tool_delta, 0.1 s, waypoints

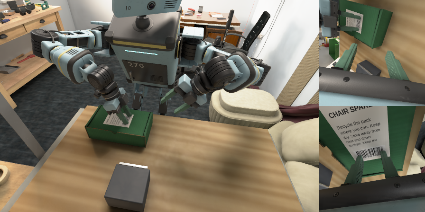R -123 517 505, 37 93 -6, 18 0 98, 36. L 55 405 464, -63 77 11, 76 64 -12, 60. Base. Camera 627, 2 66 75, 100 -3 0

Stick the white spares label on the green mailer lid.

R498501440500501500501 L500500501500500500500 B500500500
